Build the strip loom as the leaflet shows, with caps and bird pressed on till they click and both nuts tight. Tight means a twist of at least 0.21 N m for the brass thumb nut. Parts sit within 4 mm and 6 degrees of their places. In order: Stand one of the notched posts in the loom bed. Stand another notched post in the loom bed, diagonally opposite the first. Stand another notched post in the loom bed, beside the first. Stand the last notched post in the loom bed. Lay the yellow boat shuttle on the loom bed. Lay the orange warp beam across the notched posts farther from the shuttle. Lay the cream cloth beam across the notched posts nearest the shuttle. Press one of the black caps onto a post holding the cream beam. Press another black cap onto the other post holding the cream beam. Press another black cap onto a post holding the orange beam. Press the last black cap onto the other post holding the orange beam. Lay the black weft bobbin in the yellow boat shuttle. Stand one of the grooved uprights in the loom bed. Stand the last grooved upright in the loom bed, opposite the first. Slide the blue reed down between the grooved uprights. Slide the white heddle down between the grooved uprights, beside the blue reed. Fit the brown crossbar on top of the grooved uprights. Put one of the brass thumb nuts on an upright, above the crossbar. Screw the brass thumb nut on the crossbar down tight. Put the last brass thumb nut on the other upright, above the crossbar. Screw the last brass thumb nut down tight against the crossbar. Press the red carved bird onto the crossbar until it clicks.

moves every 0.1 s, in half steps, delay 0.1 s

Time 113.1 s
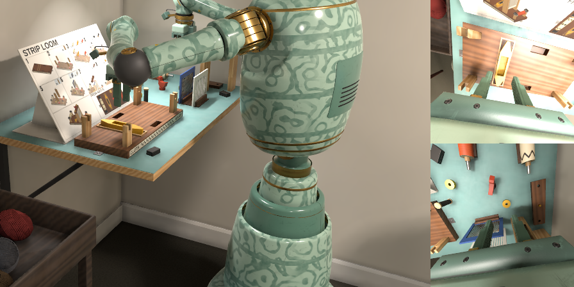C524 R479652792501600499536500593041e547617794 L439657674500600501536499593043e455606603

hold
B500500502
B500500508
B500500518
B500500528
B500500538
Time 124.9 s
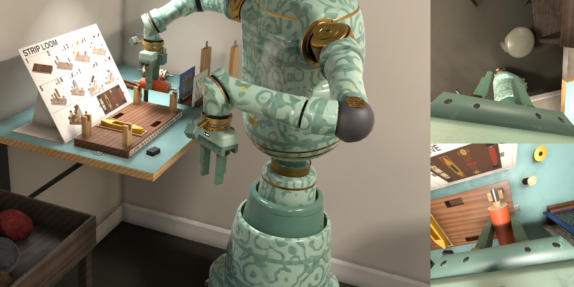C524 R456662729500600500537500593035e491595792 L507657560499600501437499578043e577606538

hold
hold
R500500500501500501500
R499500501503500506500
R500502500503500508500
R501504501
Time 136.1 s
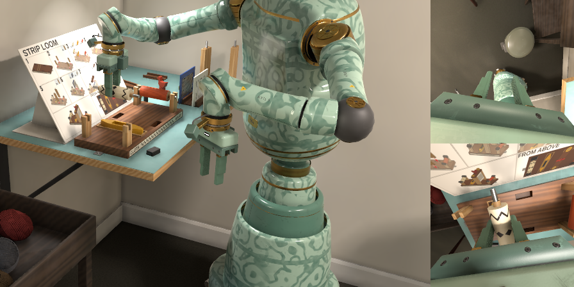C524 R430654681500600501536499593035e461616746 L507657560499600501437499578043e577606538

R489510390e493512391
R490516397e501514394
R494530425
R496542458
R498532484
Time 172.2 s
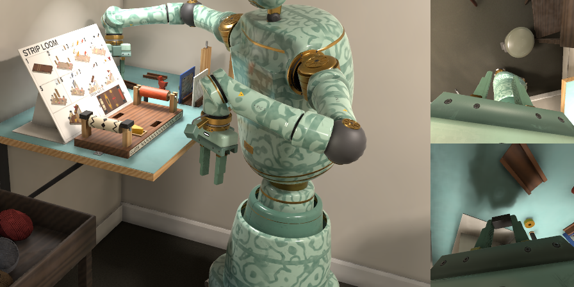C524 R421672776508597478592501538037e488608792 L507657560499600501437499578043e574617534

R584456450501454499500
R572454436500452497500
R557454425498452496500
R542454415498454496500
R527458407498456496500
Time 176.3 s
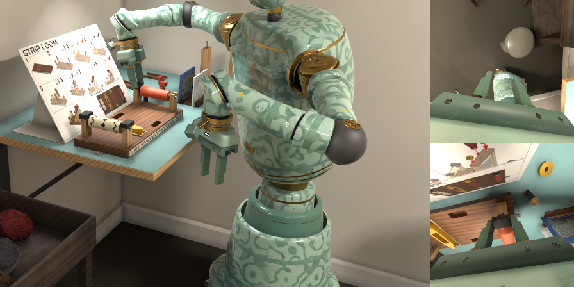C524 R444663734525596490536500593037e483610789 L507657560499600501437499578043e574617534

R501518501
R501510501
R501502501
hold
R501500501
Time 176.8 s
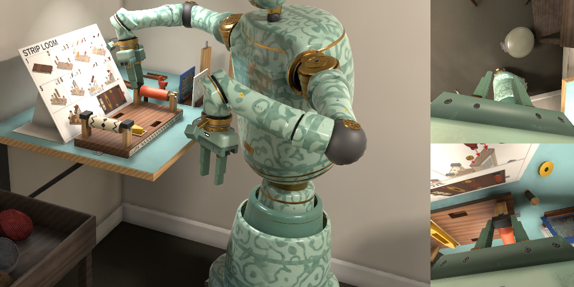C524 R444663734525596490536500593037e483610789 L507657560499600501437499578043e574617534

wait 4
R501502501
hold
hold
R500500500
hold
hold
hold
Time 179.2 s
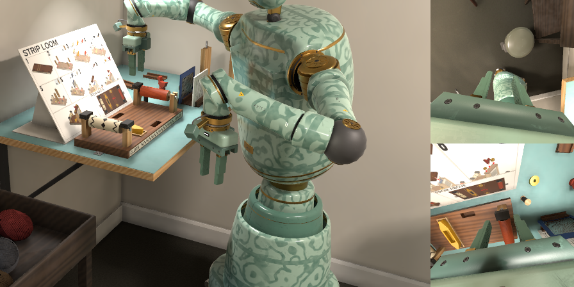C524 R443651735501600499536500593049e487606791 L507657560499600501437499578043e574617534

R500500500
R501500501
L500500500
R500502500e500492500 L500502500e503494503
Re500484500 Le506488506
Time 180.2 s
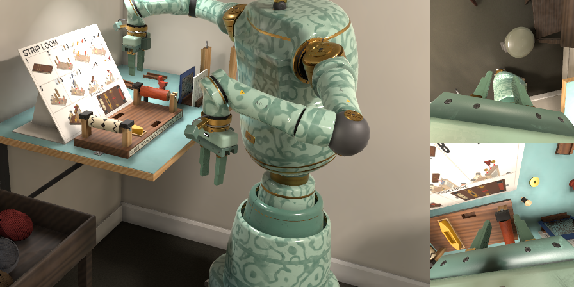C524 R442651735501600500536500593049e487600791 L507657560499600501437499578043e575613535

R503500500500500500500e501470499 Le507478510
R500498500e501474499 L501498501e506480508
R500498500e501478499 Le504484507
Re501482499 Le503486506
R503496500 L500498500
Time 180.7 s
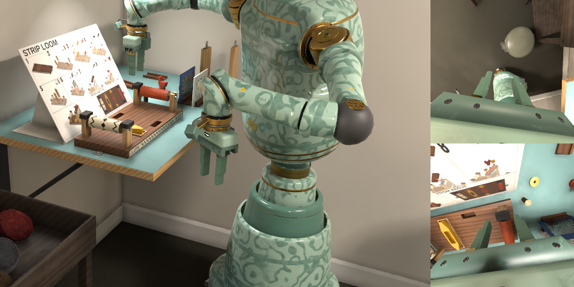C524 R442652735501600500536500593049e488593790 L507657560499600501437499578043e577607538

Re501492501 Le503494503
R500498500
hold
hold
hold
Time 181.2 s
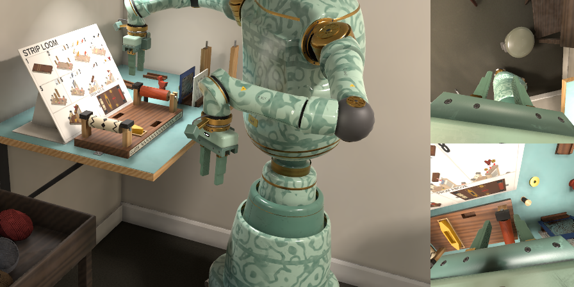C524 R442651735501600500536500593049e488592790 L507657560499600501437499578043e577606538

R501498501
B500505494
B502517481
B504532464
B506543452
B507550444
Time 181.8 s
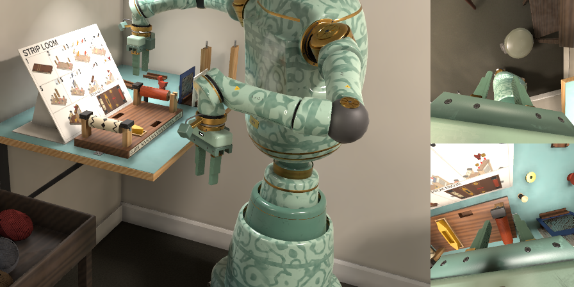C524 R447652736501600500541500591049e496591788 L503656558499600500441499581043e572606532

B507551443
B506546448
B505537458
B503522475
hold
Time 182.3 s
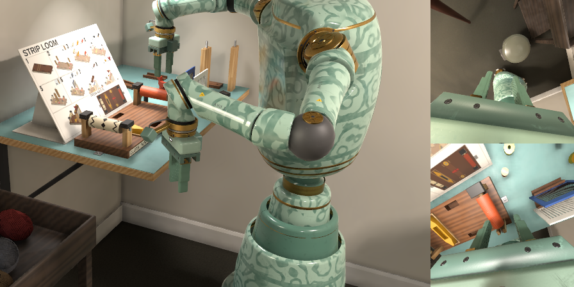C524 R466651734500600500558500582049e524591777 L487657548499600501458499591043e550606511

hold
hold
hold
hold
hold
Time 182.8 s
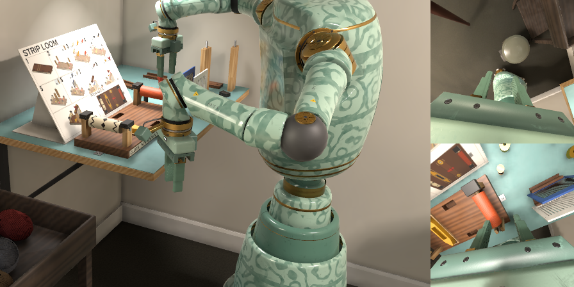C524 R468651734500600500559500581049e526591776 L486657548499600501459499591043e548606510

hold
R520498519500520500500
R541498541500540500504
R558496558500554500500
R563496565500562500505
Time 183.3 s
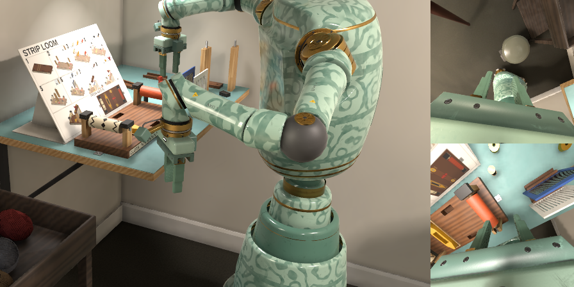C524 R471651738500600500569500572052e531589778 L486657548499600501459499591043e548606510

R564498566500564500500
R564496566499564499504
R565496568499566499500e583456496
R565496568500564500504e580460491
R565496568501564499500e576464487
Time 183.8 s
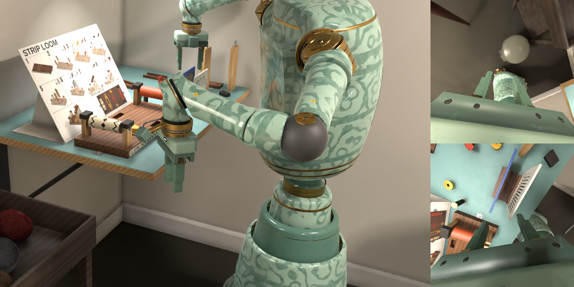C524 R488650755500600499598500522061e554576779 L486657548499600501459499591043e548606510

R564496566500564497500
R564498566499564499500
R564498566500564500500
R565502568501564499500
R564508566501564499500e545482479
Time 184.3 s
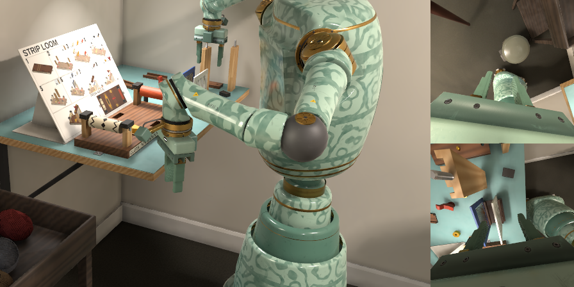C524 R505650773500600499593500463065e572566774 L486657548499600501459499591043e548606510

R558530561500558500500e532498486
R552554552500552500500e517510497
R538578539501538499500e496522510
R522592523501522499500e481534517
R512582511500512500500
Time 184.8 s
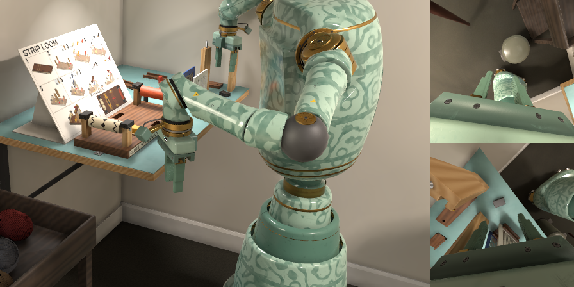C524 R520660787500600500564500423065e578566772 L486657548499600501459499591043e548606510

R507562507500506500500
R504530504
R501510501
hold
hold
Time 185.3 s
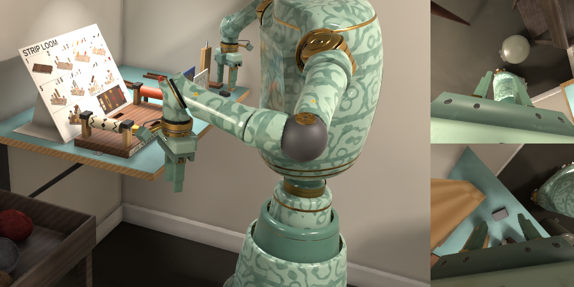C524 R522674789500600500560499420065e574572775 L486657548499600501459499591043e548606510

hold
R501498499500502500500
R499498499
hold
hold
hold
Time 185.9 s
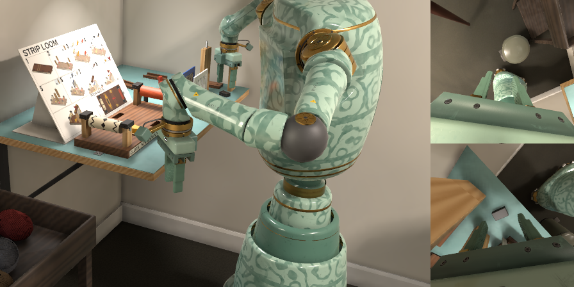C524 R521674789500600500559499419065e574572775 L486657548499600501459499591043e548606510

R499520504500498500500
R497540509501498501500
R496548507
R499542504
R500528500
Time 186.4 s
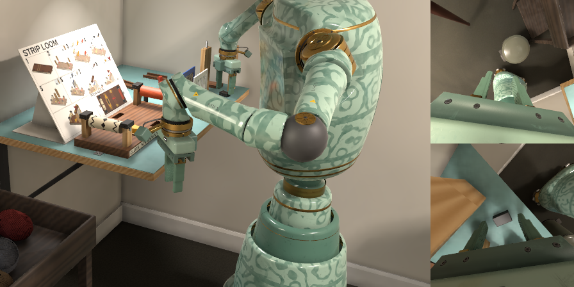C524 R521682790500600500560500420065e570575777 L486657548499600501459499591043e548606510

R500514500
R501506499
Re506504500
hold
R500498500500500500460
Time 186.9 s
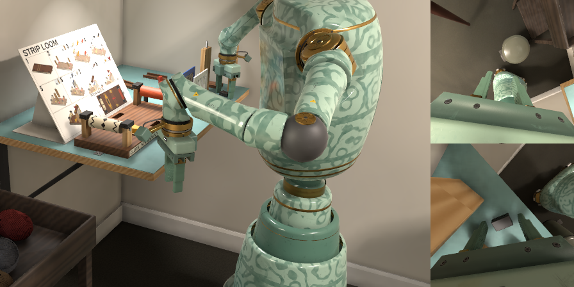C524 R521685790500600500560500420065e568577777 L486657548499600501459499591043e548606510

R501498501501500499460
R500498500500500500460
R500500500500500500490
R500500500500500500490
R500500500500500500490
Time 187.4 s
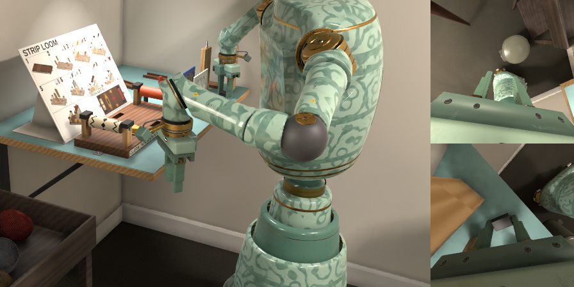C524 R521685790500600500560500420040e568577777 L486657548499600501459499591043e548606510

hold
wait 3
R500466500500498500500
R500432497
R498406493500496500500e543462480
R495394490500492500500e543460478
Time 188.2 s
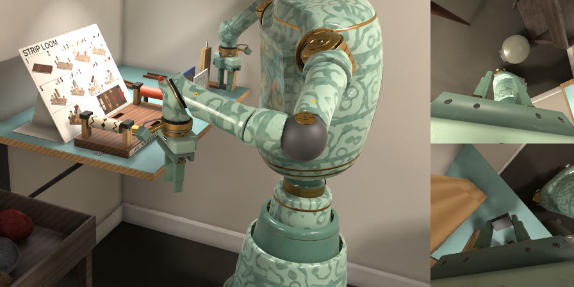C524 R521676790500600501561501420040e571574776 L486657548499600501459499591043e548606510

R491392486500488500500e536458476
R487398476499480499500e523460478
R472420454499464499500e505474489
R456448433499448499500e487492502
R447474419500436500500
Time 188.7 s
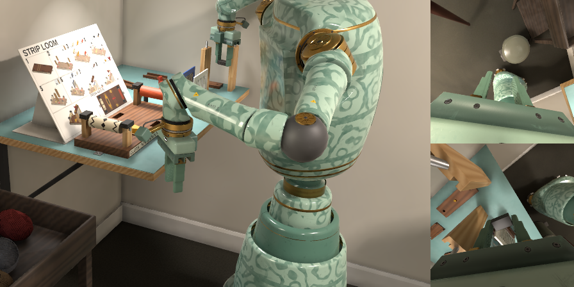C524 R516651782500600501576500435040e579564771 L486657548499600501459499591043e548606510

R444490417500432500500
R445498415499432501500
R447500417497434500500
R447500417500434500500e436536524
R444500417500432500500e428542523
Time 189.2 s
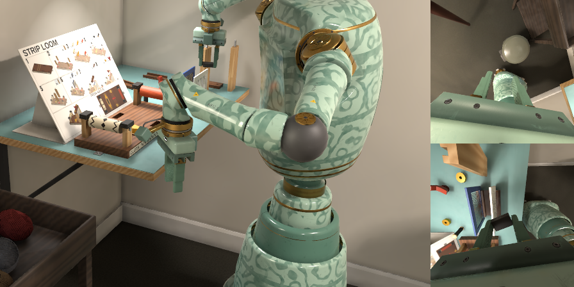C524 R501649761501600500600499490040e568567775 L486657548499600501459499591043e548606510

R444500417499432501500e423544518
R447500417500434500500
R445500415500434500500
R445500418500434500500
R445502418499434501500
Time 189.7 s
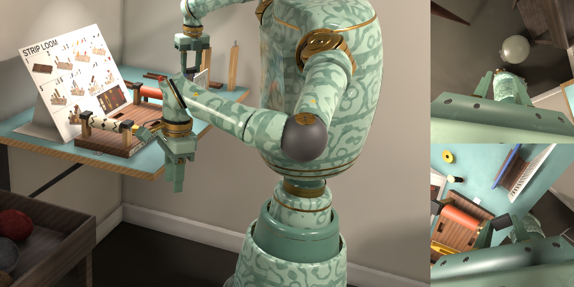C524 R486650739501600501587499550040e546579780 L486657548499600501459499591043e548606510

R448506421499436501500
R459518436500448500500
R469528454500464500500
R487522476499482501500
R497508492499494501500
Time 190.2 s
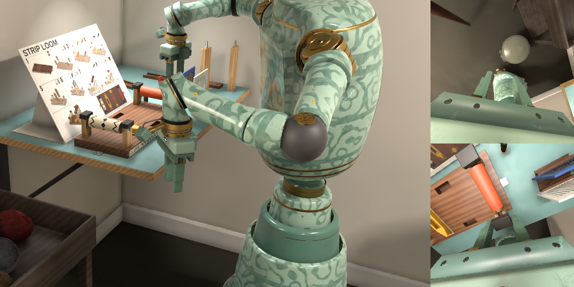C524 R475654722501600501556499583040e524594775 L486657548499600501459499591043e548606510

hold
hold
R500506500503500489500
R501514499502500477500
R500518497504500473500
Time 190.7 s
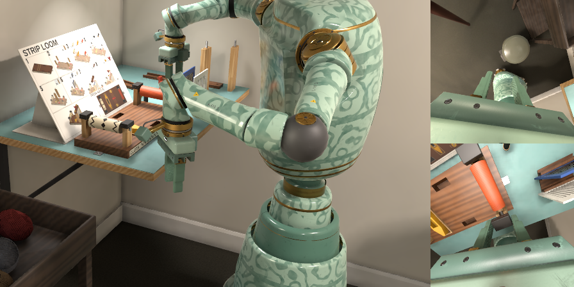C524 R475655722506600501554496584040e522595774 L486657548499600501459499591043e548606510

R500518497505498472500
R500516497504498473500
R499516499502500477500
R500516500502500486500
R501512501
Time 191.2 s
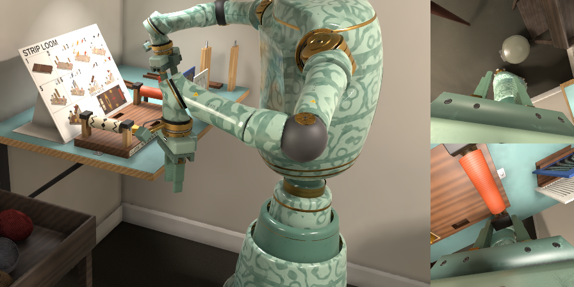C524 R475660721528596503551482584040e513601769 L486657548499600501459499591043e548606510

R506506503
R507502504
R507502504
R509502503499500501500
R506504503497500511500
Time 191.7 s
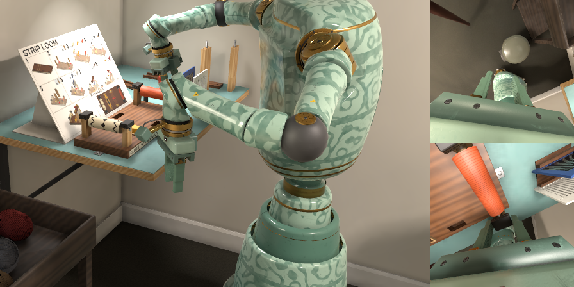C524 R476662722529596504551481584040e512602769 L486657548499600501459499591043e548606510

R503506500496500524500
R500506500497500530500
R499504499497500530500
R497504497496500524500
R497502497495500520500
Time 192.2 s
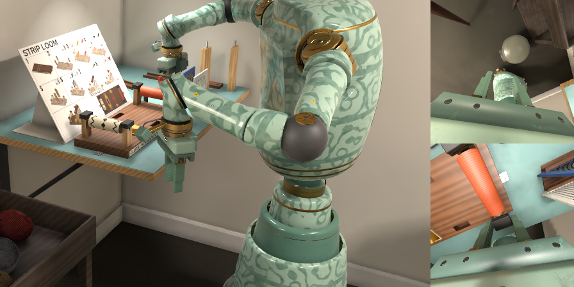C524 R476663722508600501554494584040e520599773 L486657548499600501459499591043e548606510

R499500499497500511500
hold
hold
R501506499
R500510500
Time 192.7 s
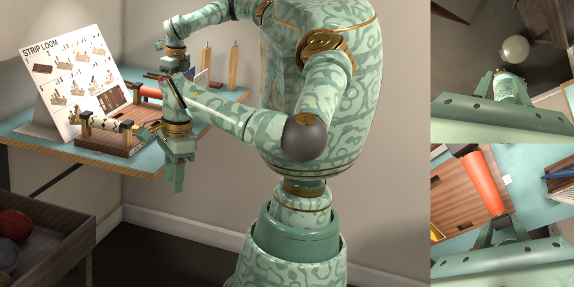C524 R476664722501600500554499584040e523597774 L486657548499600501459499591043e548606510

R501514501
R500520500
hold
R500516500
R500508500
